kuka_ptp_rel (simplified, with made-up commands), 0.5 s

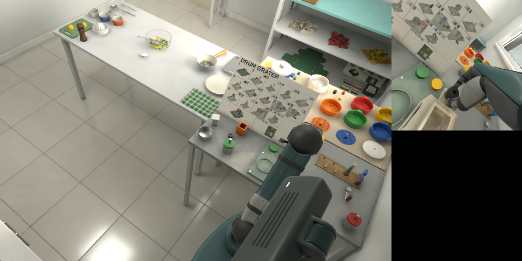R joints 80 35 108 -1 0, 177 -568 1000, 0 0 -100, 18 -98 0, 20, tips 16 22 125, 15 69 126, 7 44 70. Torso joints 734. Base. Camera -20 417 2150, 41 -47 -78, -69 -72 7

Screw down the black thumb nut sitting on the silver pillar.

GRIP(2.6)
SET_thumb({thumb_x -12.0, thumb_y 14.1, thumb_z 0.2})
SET_index({index_x 11.9, index_y -13.8, index_z -0.8})
